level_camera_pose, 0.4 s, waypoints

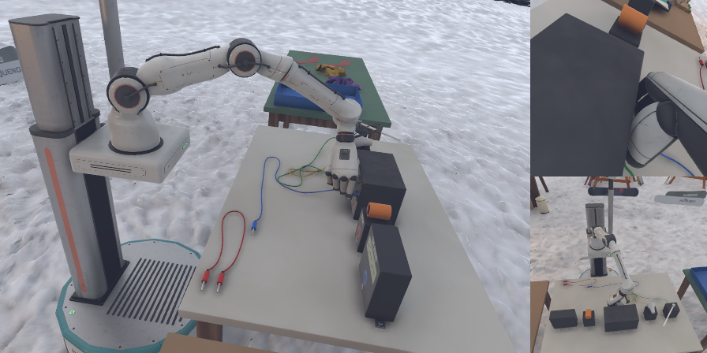R 362 679 1057, 21 97 11, -25 16 -96, 0, tips 23 52 154, 26 81 157, 9 65 88, -14 62 79, -31 59 72. Base. Camera 716, 4 51 86, 100 -8 0
R590670514521597511475516404000t500500500i500500500m500500500r500500500l500500500 B500500500

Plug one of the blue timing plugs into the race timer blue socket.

R590670514521597511475516405006t500494500i501506500m500499503r500500501l501499501
